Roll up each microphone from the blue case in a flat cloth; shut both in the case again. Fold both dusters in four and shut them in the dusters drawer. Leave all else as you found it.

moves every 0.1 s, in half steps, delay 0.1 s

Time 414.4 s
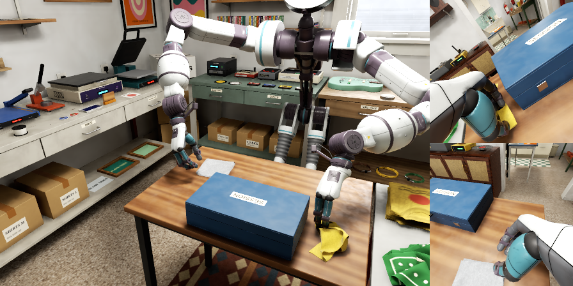C525 R478648519554584503457531415026t521535653i530581655m506581654e458519626 L585658439496600492550509586033t521469653i529415654m506415654e707590509

hold
L500502500
L500504500
L500508500
L499508498
L499508498
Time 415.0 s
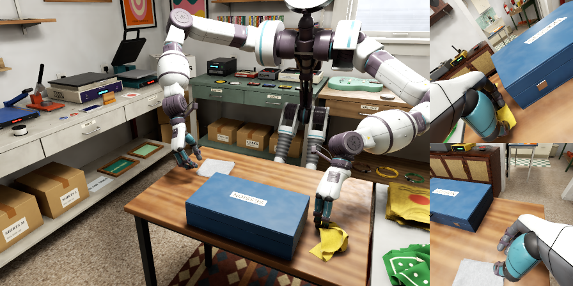C525 R478648519554584503457531415026t521535653i530581655m506581654e458519626 L585659439496600492550509586033t521469653i529415654m506415654e707590510

L499506498
L500508500
L500508500
L500508500
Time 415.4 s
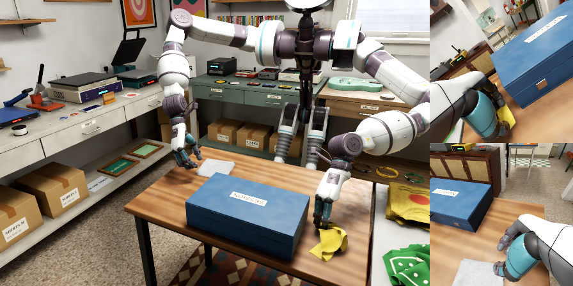C525 R478648520554584503457531415026t521535653i530581655m506581654e458519626 L585660438496600492550509586033t521469653i529415654m506416654e707591510

Lt501500501
Lm500499501
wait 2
Lt501498500i500501500m500502500
Lt501494500i500504500m500505500
Lm500505500
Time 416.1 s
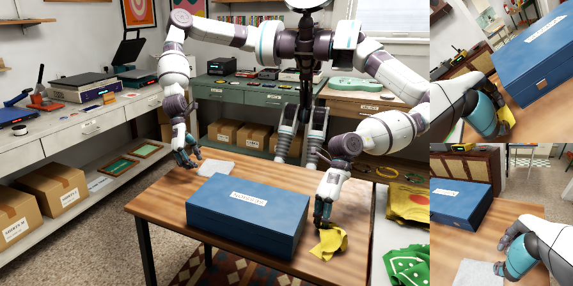C525 R478648520554584503457531415026t521535653i530581655m506581654e458519626 L585660438496600492550509586031t521468653i529416654m506416655e707591510

Lt500495500i500504500m500505500
Lt500495500i500504500m500505500
Lt500495500i500504500m500505500
Lt500495500i500504500m500505500
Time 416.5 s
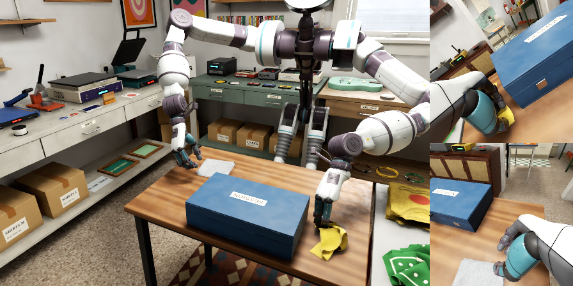C525 R478648520554584503457531415026t521535653i530581655m506581654e458519626 L585660438496600492550509586019t521461653i529421654m506423655e707591510

Lt500495500i500504500m500505500
L500508500t500495500i500504500m500505500
Lt500495500i500504500m500505500
Lt500495500i500504500m500505500
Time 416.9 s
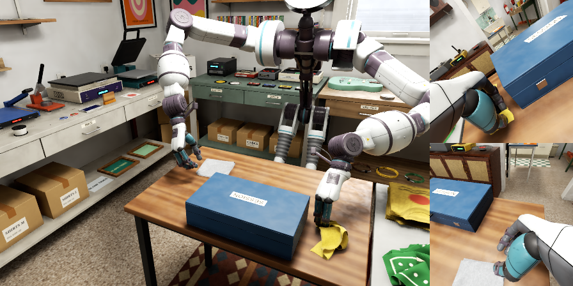C525 R478648520554584503457531415026t521535653i530581655m506581654e458519626 L585660438496600492550509586008t521456654i529426654m506428655e707591510

Lt500494500i500505500m500501500
Lt500493499i500505500
Lt500497499i500505500
L500510500i500506500
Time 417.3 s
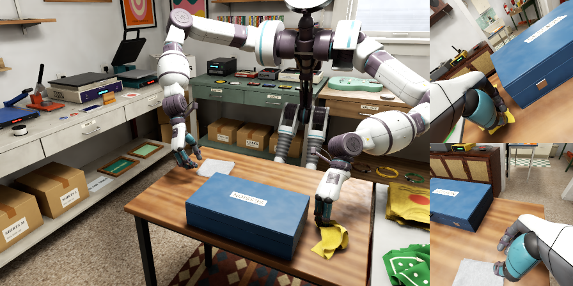C525 R478648520554584503457531415026t521535653i530581655m506581654e458519626 L585660438496600492550509586003t521453654i529431655m506428655e707591510

Li500506500
Lt500497499i500506499
Lt501487496i500508497m500504499
Lt502477492i500513494m500507497
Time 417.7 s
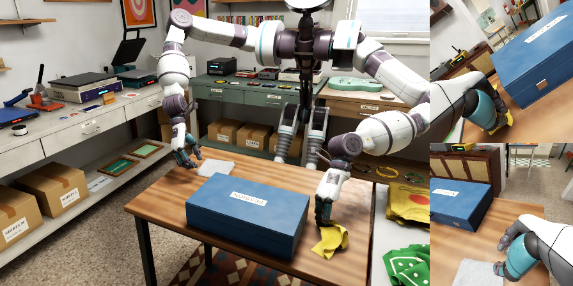C525 R478648520554584503457531415026t521535653i530581655m506581654e458519626 L585660438496600492550509586001t521454654i530435656m506429655e707591510

Lt503471488i499518491m501509496
hold
hold
Lt505475490
hold
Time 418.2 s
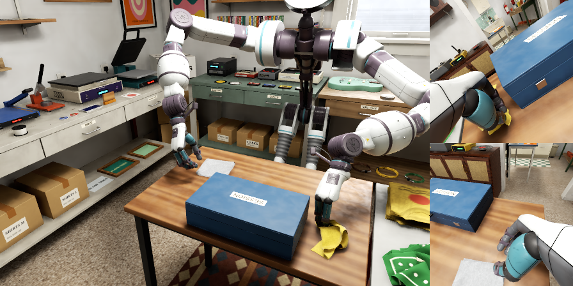C525 R478648520554584503457531415026t521535653i530581655m506581654e458519626 L585660438496600492550509586000t519449653i528433655m506435652e707591510

L502508499
hold
L502510499
hold
hold
L502508499
hold
L502510499
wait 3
L502508499
hold
hold
L502504499
L504498498
L504488498
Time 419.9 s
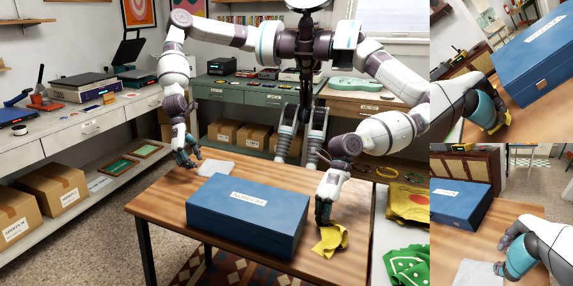C525 R478648520554584503457531415026t521535653i530581655m506581654e458519626 L585660438496600492550509586000t519449653i528433655m506434652e707591510

L505474497
L505462497501502502500
L506456499
L506460499
